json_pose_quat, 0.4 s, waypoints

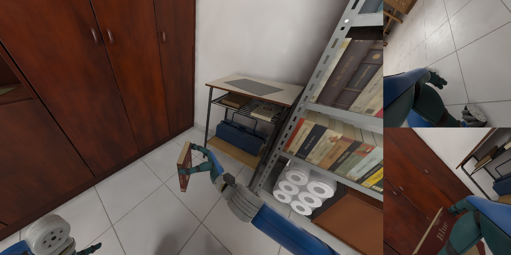R 467 15 645, 28 96 -4, 96 -28 0, 96, tips 14 -19 119, 21 106 124, 4 105 126. L 224 346 363, 29 -30 -91, 93 -14 34, 96, tips 15 12 123, 21 -106 124, 4 -106 125. Base. Head 0 34. Camera 140 -1 999, 82 0 -57, 0 -100 0
{"right": {"position": [0.467, 0.015, 0.645], "rotation": [0.417, -0.577, -0.431, -0.555], "gripper": 0.096, "thumb": [0.014, -0.019, 0.119], "index": [0.021, 0.106, 0.124], "middle": [0.004, 0.105, 0.126]}, "left": {"position": [0.224, 0.346, 0.363], "rotation": [0.211, 0.754, 0.621, 0.019], "gripper": 0.096, "thumb": [0.015, 0.012, 0.123], "index": [0.021, -0.106, 0.124], "middle": [0.004, -0.106, 0.125]}, "base": [0.000, 0.000, 0.000], "head": [0.001, 0.601]}

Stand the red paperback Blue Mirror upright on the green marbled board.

{"right": {"position": [0.466, 0.015, 0.646], "rotation": [0.415, -0.577, -0.433, -0.555], "gripper": 0.095, "thumb": [0.015, -0.012, 0.121], "index": [0.020, 0.092, 0.127], "middle": [0.005, 0.099, 0.127]}, "left": {"position": [0.224, 0.346, 0.362], "rotation": [0.214, 0.757, 0.617, 0.018]}, "base": [0.050, 0.101, 0.168]}
